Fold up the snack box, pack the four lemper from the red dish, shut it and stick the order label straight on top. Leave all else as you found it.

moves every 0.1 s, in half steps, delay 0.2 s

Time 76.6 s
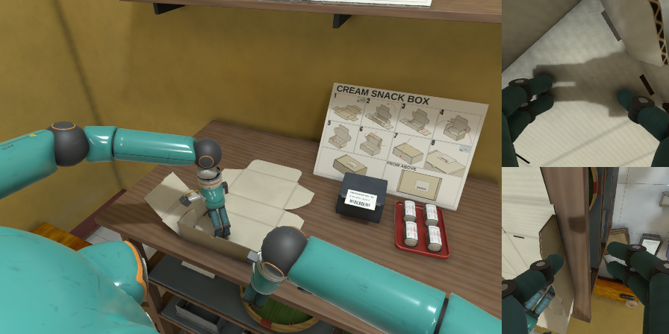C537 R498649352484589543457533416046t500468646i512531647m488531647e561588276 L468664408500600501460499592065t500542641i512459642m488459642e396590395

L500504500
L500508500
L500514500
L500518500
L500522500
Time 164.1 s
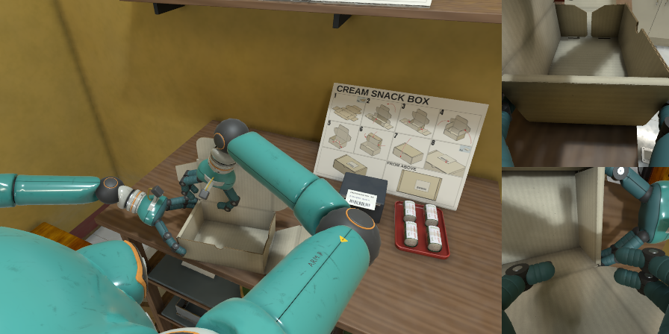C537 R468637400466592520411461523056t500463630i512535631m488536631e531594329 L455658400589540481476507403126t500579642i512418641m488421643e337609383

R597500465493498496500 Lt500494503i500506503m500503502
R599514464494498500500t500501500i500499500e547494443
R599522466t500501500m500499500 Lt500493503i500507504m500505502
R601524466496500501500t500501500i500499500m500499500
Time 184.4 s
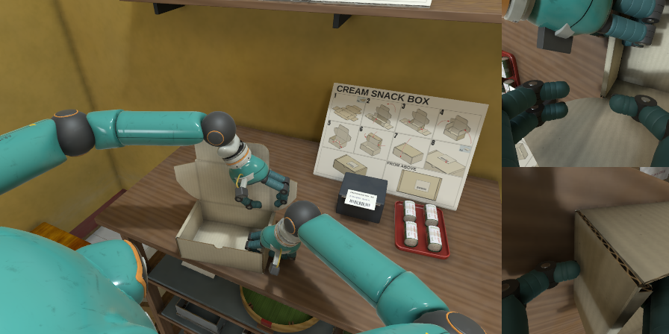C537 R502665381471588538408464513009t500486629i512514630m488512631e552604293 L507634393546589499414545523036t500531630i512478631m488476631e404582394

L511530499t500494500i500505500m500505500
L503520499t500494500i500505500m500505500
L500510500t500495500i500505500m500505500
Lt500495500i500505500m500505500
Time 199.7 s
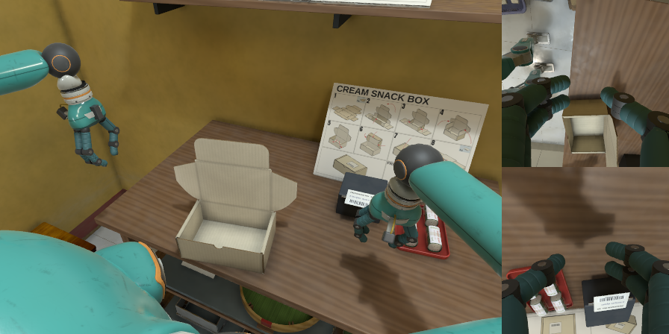C537 R563637368499597522409490539042t500470646i512529647m488529647e572576281 L405611417514599495536500593031t500525645i512476646m488476646e335560379

B508464534
B508464535
B507465534
B507467532
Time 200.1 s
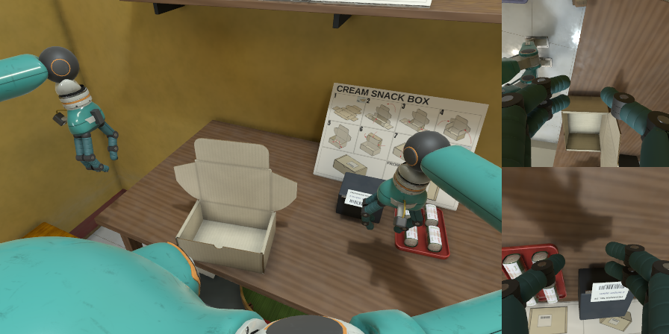C537 R570637378497597522405490530042t500470646i512529647m488529647e587576293 L407611411514599496527500596031t500525645i512476646m488476646e341560366

B506470529
B505473526
B504478521
B504483516
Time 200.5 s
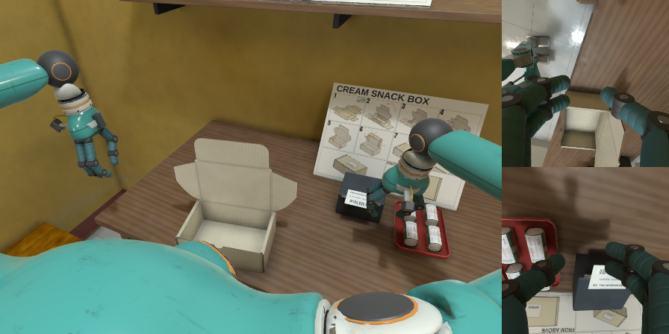C537 R575637389495597522403490521042t500470646i512529647m488529647e600576305 L410611406514599498517500598031t500525645i512476646m488476646e348560355

B502488511
B501494506
hold
hold
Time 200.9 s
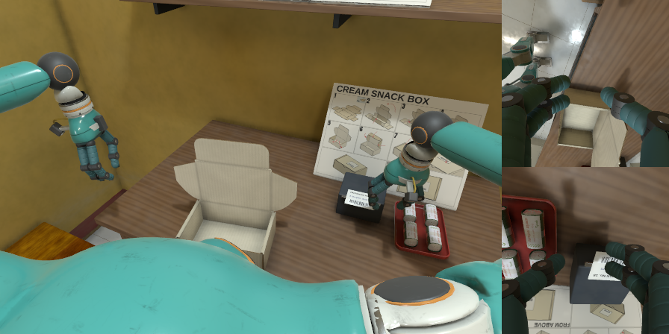C537 R577637395493597521402490516042t500470646i512529647m488529647e607576312 L411611403514599498512500599031t500525645i512476646m488476646e352560349

hold
hold
hold
hold
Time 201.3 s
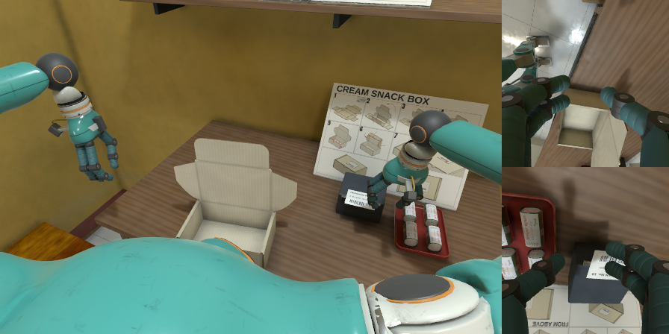C537 R577637395493597521402490515042t500470646i512529647m488529647e607576313 L411611403514599498512500599031t500525645i512476646m488476646e352560349

hold
R514498494501504498500
R532496485502510494500
R556494474501516490500
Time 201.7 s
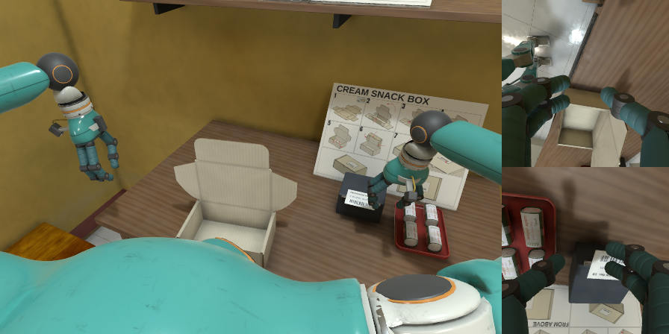C537 R577637395493597521402490515042t500470646i512529647m488529647e607576313 L411611403514599498512500599031t500525645i512476646m488476646e353560349

R571494468502522486500
R563494473502520488500
R543496482500512492500
R522498490499506496500
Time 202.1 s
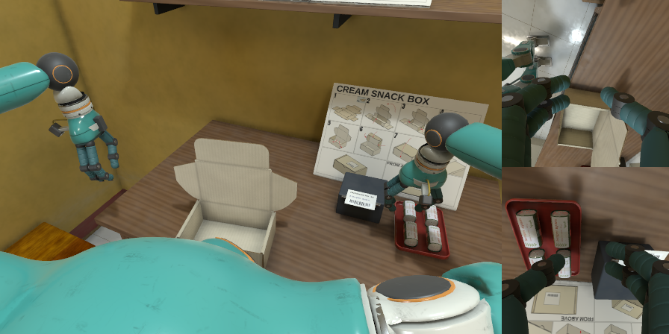C537 R588636390503597523404496526042t500470646i512529647m488529647e609573306 L411611403514599498512500599031t500525645i512476646m488476646e353560349

hold
hold
hold
hold
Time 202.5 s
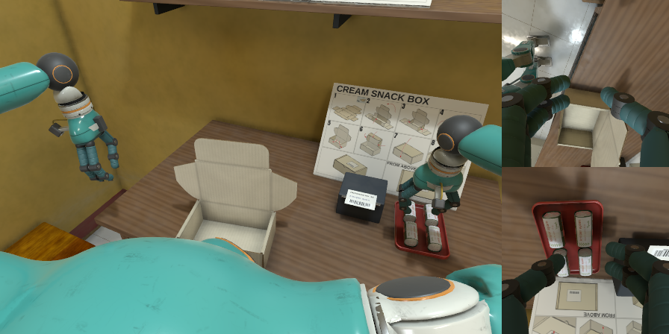C537 R594636388508597523405500532042t500470646i512529647m488529647e610571303 L411611403514599498512500599031t500525645i512476646m488476646e353560349

R501514503500502500500
R503532505
R506556508500504500500
R507572513502506501500
R507578513
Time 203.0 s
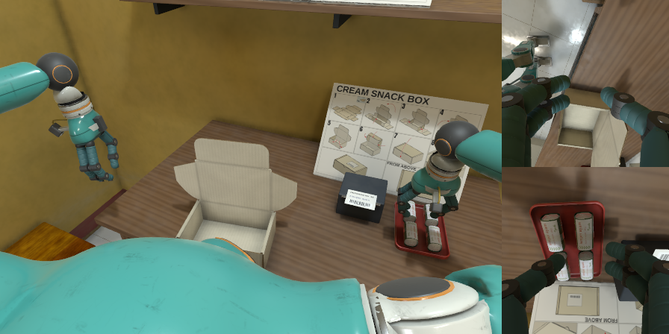C537 R594640388508597523406500533042t500470646i512529647m488529647e610572304 L411611403514599498512500599031t500525645i512476646m488476646e353560349

R507572513500502500500
R505560512
R503546509
R502530507
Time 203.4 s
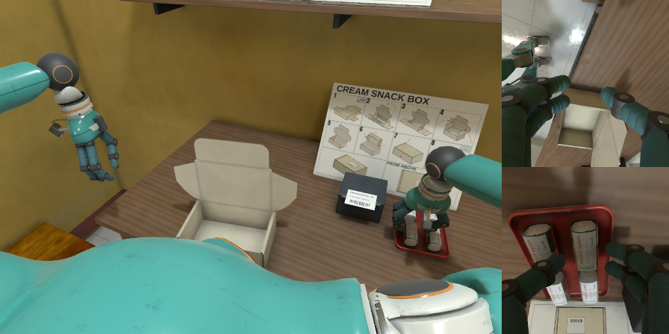C537 R596656391508597522407500536042t500470646i512529647m488529647e609581307 L411611403514599498512500599031t500525645i512476646m488476646e353560349

R501516504
R499506502
hold
Ri500502501
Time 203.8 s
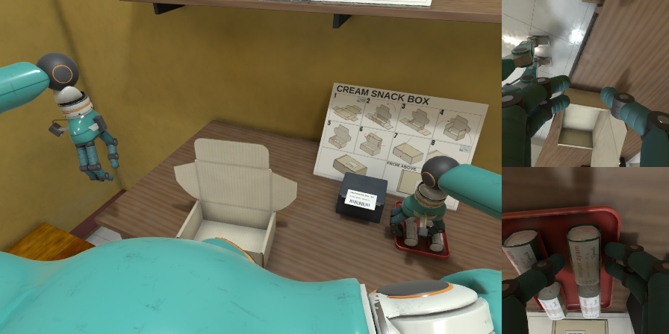C537 R596661392508597522407500536041t500470646i512528646m488529647e607585309 L411611403514599498512500599031t500525645i512476646m488476646e353560349

hold
Rt500504500i500498501m500496500
Rt500505500i500496501m500495500
R498504499501500498500t500505500m500495500
Rt500505500i500495500m500495500
Rt500505500i500495500m500495500
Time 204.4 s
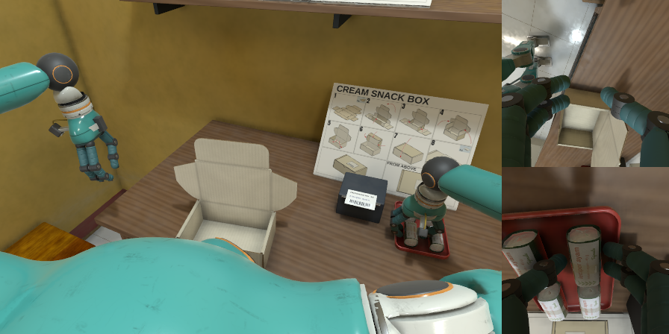C537 R596662392508597522407500536036t500473646i512525647m488526647e607585309 L411611403514599498512500599031t500525645i512476646m488476646e353560349

Rt500501500i500495500m500495500
Rt500503499i500498499m500498499
Rt500506497i500496498m500496498
Rt500510497i500494498m500495498
hold
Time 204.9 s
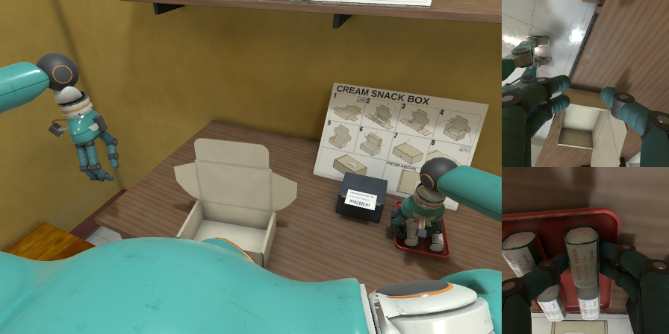C537 R596662392509597523407500536029t500475646i512521647m488522647e607585309 L411611403514599498512500599031t500525645i512476646m488476646e353560349

Rm500494498
hold
Ri500493498
hold
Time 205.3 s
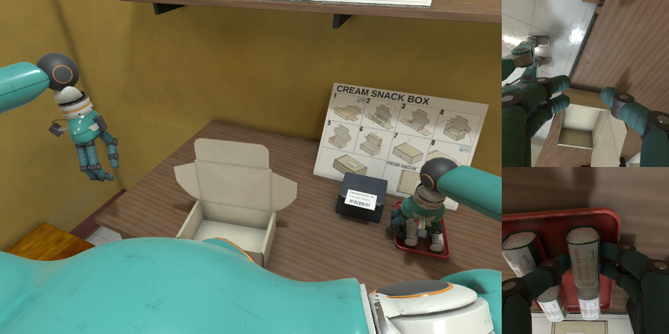C537 R596662392509597523407500536027t500478645i512521647m488522646e607585309 L411611403514599498512500599031t500525645i512476646m488476646e353560349

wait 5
R501498498
R501494498
R500486500
R500466500
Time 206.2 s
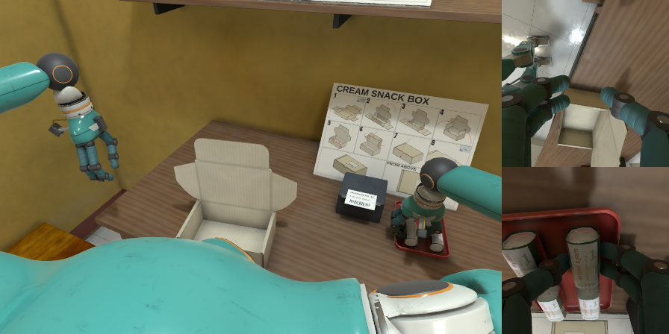C537 R596662392509597523407500536027t500477645i512521647m488521646e607585309 L411611403514599498512500599031t500525645i512476646m488476646e353560349

R501444498499502502500
R499424496e506456494
R499416496
R499428497
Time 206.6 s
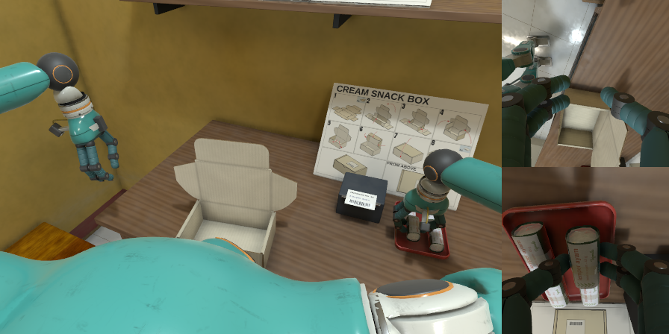C537 R596655392509597523407500536027t500477645i512521647m488521646e608582308 L411611403514599498512500599031t500525645i512476646m488476646e353560349

R501454498
R500478500
R500492500
hold
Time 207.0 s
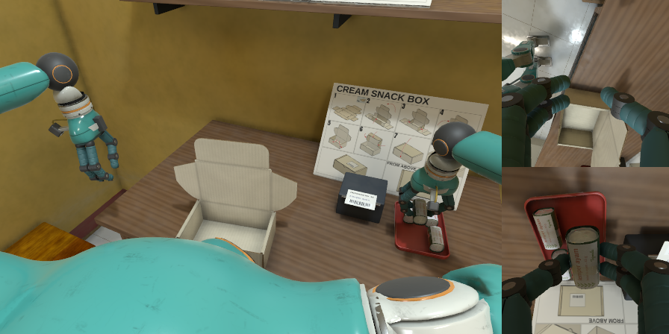C537 R596640391508597523407500536027t500477645i512521647m488521646e609574306 L411611403514599498512500599031t500525645i512476646m488476646e353560349

hold
R486498498499500497500
R466494496499498496500
R437490493498498493500
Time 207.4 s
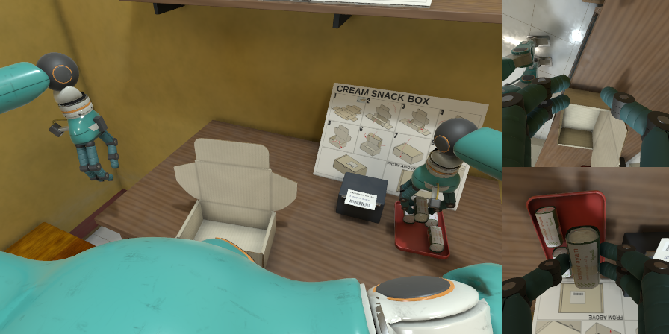C537 R596639391509597522407500537027t500477645i512521647m488521646e609574306 L411611403514599498512500599031t500525645i512476646m488476646e353560349

R413486490498498493500
R399484489497496491500
R395482488497496491500
R393482488497498491500
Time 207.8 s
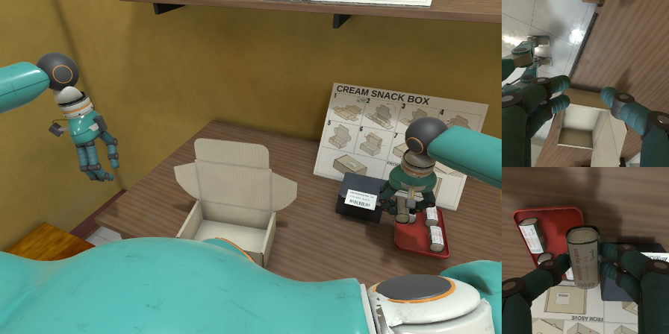C537 R581637389513597521406505535027t500477645i512521647m488521646e608574310 L411611403514599498512500599031t500525645i512476646m488476646e353560349

R393484488497498491500e464510568
R393484488497496491500
R392482489497496491500
R390484489497498491500
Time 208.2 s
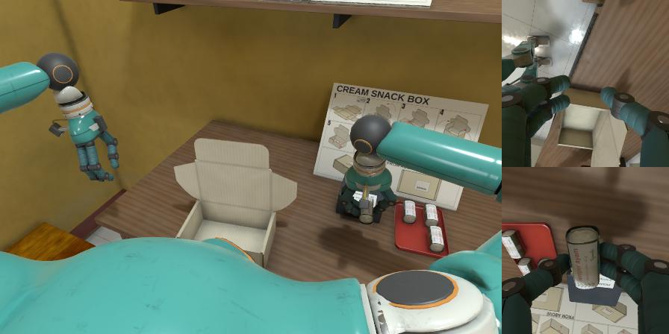C537 R558633387519596520406512533027t500477645i512521647m488521646e602577322 L411611403514599498512500599031t500525645i512476646m488476646e353560349

R392486489497498491500e428486584
R394494492497496491500e420458582
R394502496495496490500e410448579
R393512500494498492500e398456573
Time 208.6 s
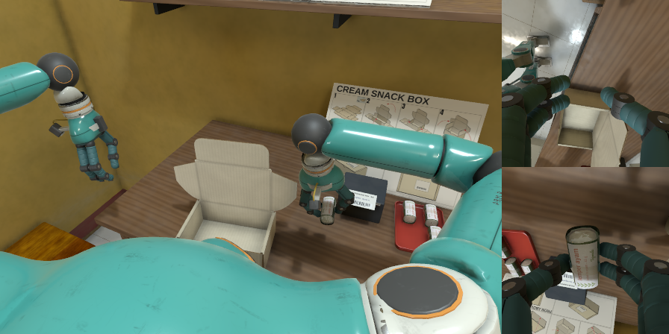C537 R535630384526595518407520530027t500477645i512521647m488521646e589578340 L411611403514599498512500599031t500525645i512476646m488476646e353560349

R394520505496498492500e392476565
R393524506499496491500e386482557
R393526506497496491500e383494547
R397520508499496491500e385506533
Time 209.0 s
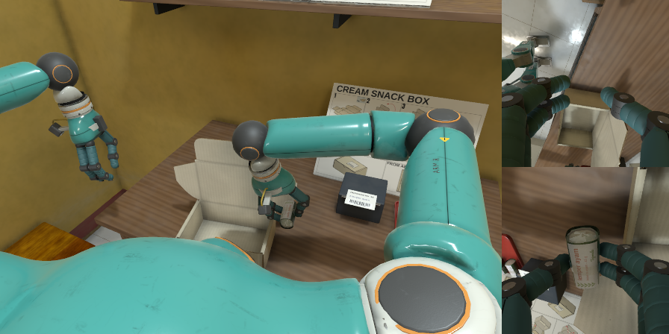C537 R511634384532593516408527528027t500477645i512521647m488521646e567569355 L411611403514599498512500599031t500525645i512476646m488476646e353560349

R406520506498498493500e395516522
R429516505497498495500e421512513
R453512502499498497500e446498506
R479504502
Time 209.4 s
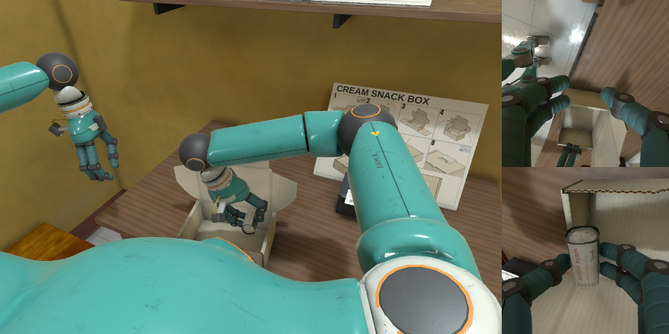C537 R490638385538591514409534525027t500477645i512521647m488521646e542570363 L411611403514599498512500599031t500525645i512476646m488476646e353560349

hold
R500500500
hold
R499502502
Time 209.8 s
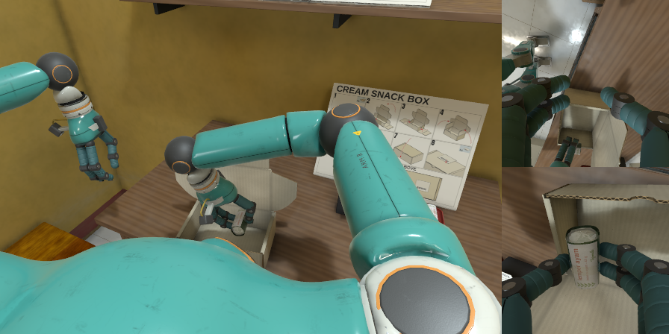C537 R486639386539591514410535525027t500477645i512521647m488521646e535570364 L411611403514599498512500599031t500525645i512476646m488476646e353560349

R501508509
R503520518
R507536531
R510548543
R512554542
